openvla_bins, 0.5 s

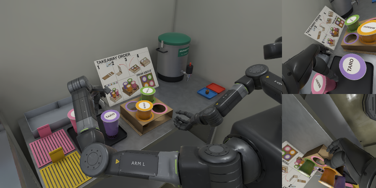R 202 118 1031, -74 -31 60, 13 81 58, 26, tips 15 27 124, 21 68 125, 4 67 126, -12 68 121, -27 70 109. L -204 47 932, 2 74 67, -13 67 -73, 96, tips 15 12 123, 21 -106 124, 4 -106 126, -13 -107 122, -28 -105 102. Base. Camera 748, 0 -83 -56

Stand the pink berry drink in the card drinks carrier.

128 128 128 128 128 128 69 128 128 128 128 128 128 128 128 128 128 128 128 128 128 128 55 140 119 128 128 128 255 128 128 128 128 128 128 128 128 128 128 128 128 128 128 128 128 128 128
